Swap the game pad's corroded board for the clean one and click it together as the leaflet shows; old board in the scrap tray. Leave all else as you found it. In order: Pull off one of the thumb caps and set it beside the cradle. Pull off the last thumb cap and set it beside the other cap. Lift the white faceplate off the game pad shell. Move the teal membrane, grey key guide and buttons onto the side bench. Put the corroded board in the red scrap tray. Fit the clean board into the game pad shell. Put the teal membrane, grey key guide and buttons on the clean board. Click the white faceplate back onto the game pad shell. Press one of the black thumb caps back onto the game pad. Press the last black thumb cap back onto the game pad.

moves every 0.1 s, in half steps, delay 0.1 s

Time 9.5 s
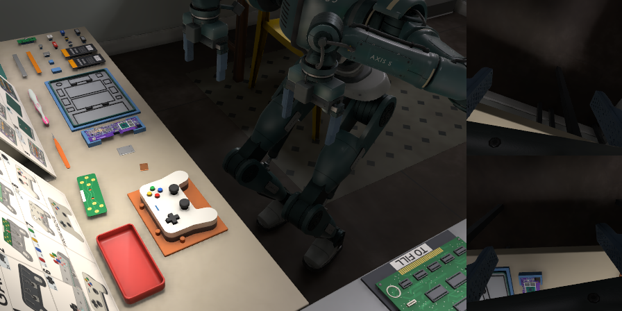C540 R491644505500600499567500426110e458602572 L549647451500600500568500427110e620609437

hold
B503501501
B511505504
B522511508
B534517512
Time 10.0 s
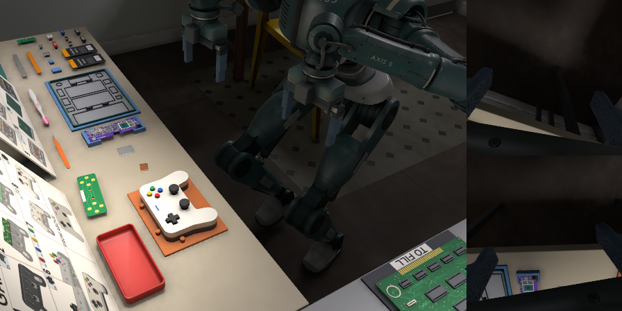C540 R490644501500600499568500427110e456602566 L549647446500600500569500427110e620609433

B543522516
B551525518
B557528520
B559530521
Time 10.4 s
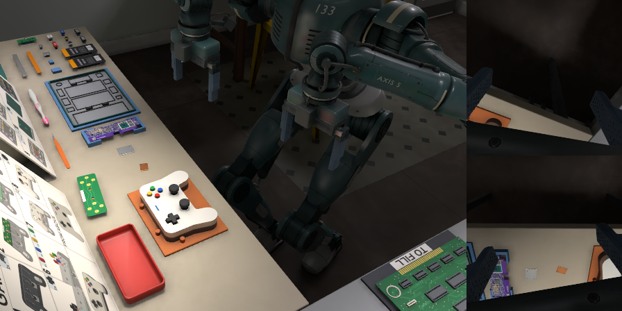C540 R485644471500600499572500431110e449602539 L546647420500600500573500432110e619609414

B560531523
B559530522
B555528520
B550525518
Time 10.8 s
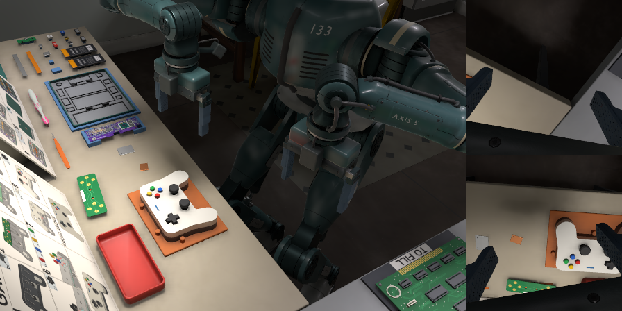C540 R482644443500600500576500435110e441602505 L546647396500600500577500436110e619609391

B542521515
B532516512
B522511508
B511505504
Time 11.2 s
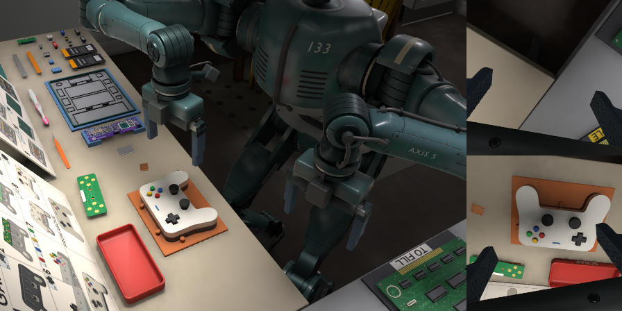C540 R480645424500600500578500438110e437602485 L547647379500600500579500439110e619609377

hold
hold
hold
hold
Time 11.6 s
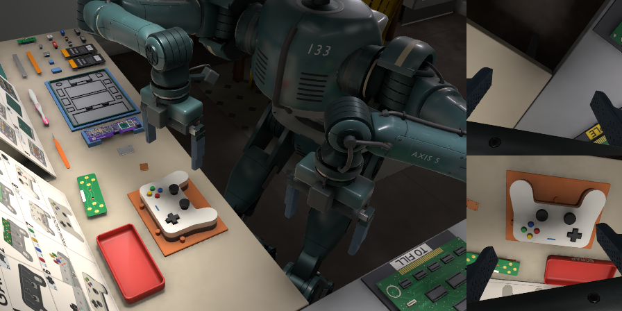C540 R480644424500600499578500438110e437602484 L547647379500600500579500439110e619609377

R499504502500508494460 L488502508500510500460
R499506504498518488460 L474504516500522500460
R497508505499526484460 L461506524500530500460
R500508506499530482460 L458508525500534500460
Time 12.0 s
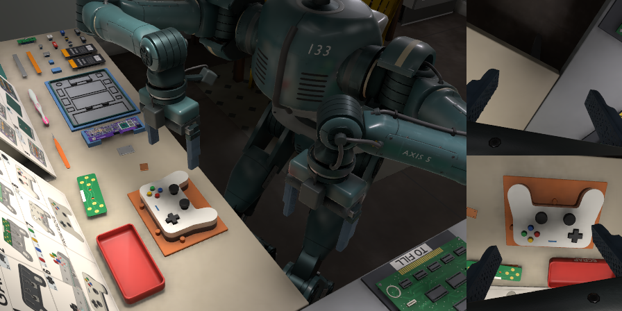C540 R480645424507600499571494430092e435604487 L542648382500600500570500429088e614609375

R498510507500532479460 L456508528500538500460
R498512507500534479460 L454508528500538500460
R498510507498534480460 L452508529500538500465
R498510507499532482460 L454508528500538500500
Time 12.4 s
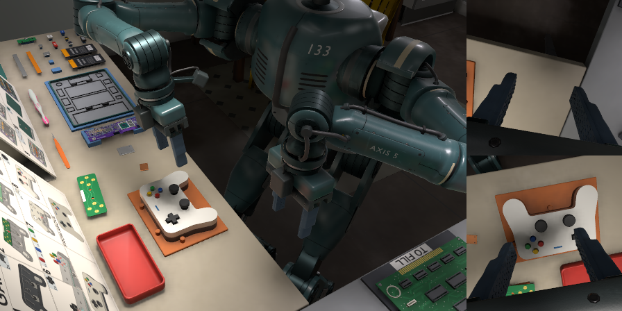C540 R480648426521598494550485415056e432608493 L532649387501600500549500413052e604609373

R497508505500532479460 L454508528500538500500
R497510505500532479460 L454508528501538502500e451496498
R497510505498532480462 L454508528501538502500
R497510505498532480500 L454508528500538500500
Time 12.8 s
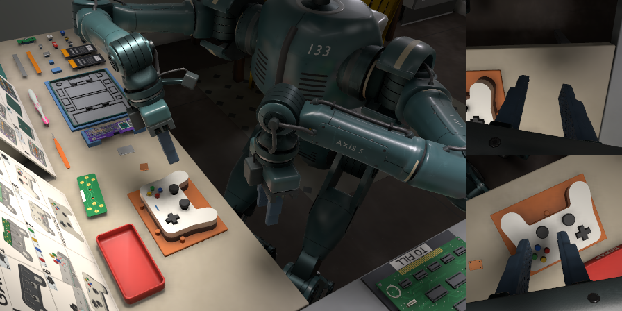C540 R479650427533594488527478406020e429613500 L523651393500600500523500403035e593608372

R497508505498532480500 L454508528500536500500
R495508506500534479500 L452508529500538500500
R495508506500532479500 L454508526501538502500
R495510504498532480500 L454508526501538502500
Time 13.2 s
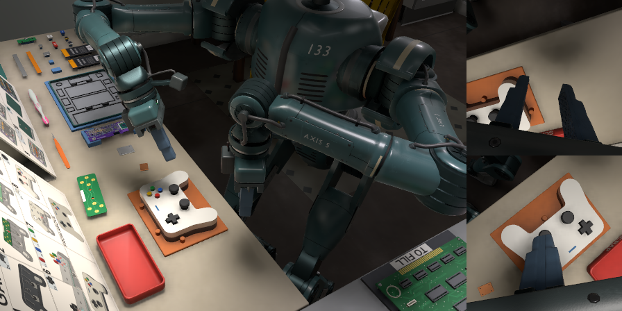C540 R478652428543587477497476403000e427617508 L512653400500600500492500400035e582609373

R495510504498532480500e494510542 L454508528500538500500
R495508504499532482500 L454508528498536501500
R495508504498532480500 L456508528498536501500
R495508504500532479500 L454508528500538500500
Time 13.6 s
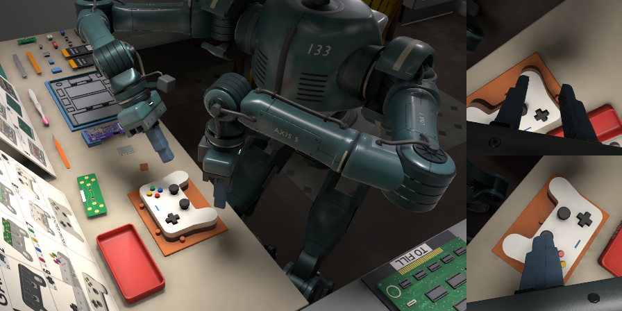C540 R477653429548581466474476406000e426619517 L503654405500600500469500405035e571610376

R495508504500532479500 L454508528500538500500e455500516
R495508504498534480500 L454508528501538502500e455500518
R493508504498534480500 L454506528501538502500e454500520
R493508504498532480500 L454508528500538500500e453502523
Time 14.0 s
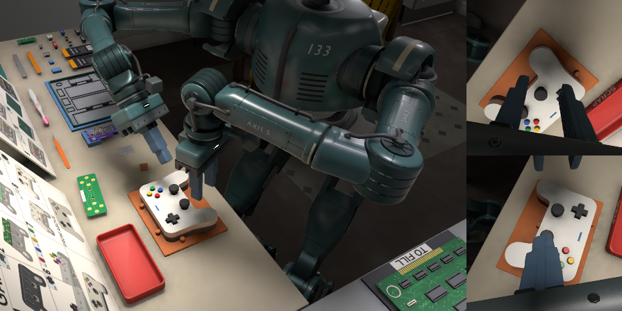C540 R476655429550572452447482417000e426622526 L493656411500600500441500419035e561610380

R492508502498532480500 L454508528500538500500
R491510505500532479500 L454508528500538500500
R493508504500532479500 L454508526501536502500
R492512502500532479500 L456510526501534502500
